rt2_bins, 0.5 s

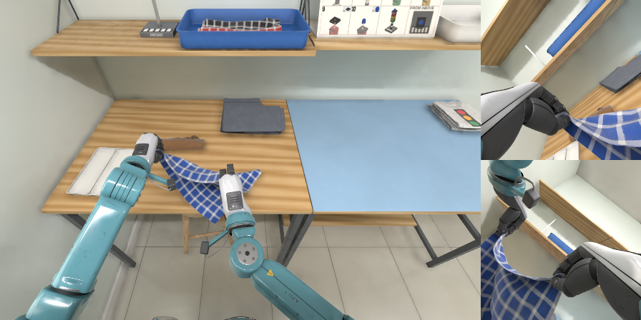R 473 39 979, 83 14 -54, 53 8 84, 0, tips 16 41 122, 20 54 124, 4 53 123. L 567 245 980, 56 6 -82, -82 -8 -57, 0, tips 15 -43 123, 21 -54 125, 4 -53 124. Base. Head 0 49. Camera 118 0 1454, 66 0 -75, 0 -100 0

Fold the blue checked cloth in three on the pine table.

0 133 117 145 126 140 125 255 128 128 128 128 128 128 128 128 128 126 120 144 128 130 126 255 128 128 128 128 128 128 128 128 128 128 128 128 128 128
